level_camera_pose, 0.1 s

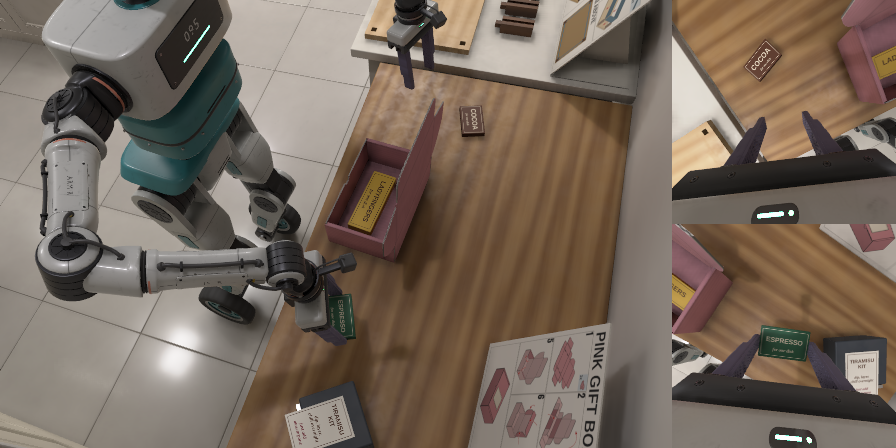R -103 1009 359, 21 98 2, 8 0 -100, 88. L 99 1006 965, 12 99 -6, -66 3 -75, 67. Base. Camera 1133, -9 87 48, 99 10 0
R474752340521598502508500400088 L525752491512599494434503425067 B500500500

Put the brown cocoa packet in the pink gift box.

R474752340521598502508500400084 L533752493515599495450503413067
